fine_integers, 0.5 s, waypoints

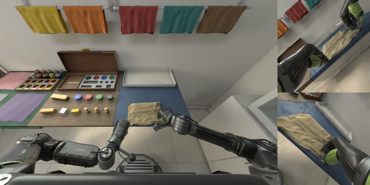R 368 -141 830, 7 2 -100, 97 21 7, 15, tips 15 31 124, 21 61 125, 4 62 125, -13 63 122, -28 64 109. L 326 68 827, 48 -12 -87, -84 23 -50, 0, tips 15 -47 124, 24 -49 125, 5 -46 125, -13 -47 122, -28 -49 109. Base. Head 0 49. Camera 99 0 1404, 66 0 -75, 0 -100 0
36807,-14121,82995,19419,24087,878,1534,1514,3134,12404,2094,6133,12539,374,6203,12531,-1277,6264,12192,-2776,6430,10928,32586,6815,82684,-16725,21974,-5772,0,1463,-4696,12441,2440,-4897,12531,482,-4576,12483,-1279,-4734,12175,-2794,-4913,10926,0,0,0,17,8499

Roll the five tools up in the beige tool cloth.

36809,-14121,82995,19420,24088,877,1584,1500,3132,12399,2096,6044,12493,373,6161,12486,-1229,6267,12186,-2720,6435,10925,32581,6818,82687,-16725,21974,-5771,12,1707,-6636,11611,1966,-3705,12034,476,-4105,12246,-1279,-4747,12176,-2786,-4908,10926,4,1,0,22,8495
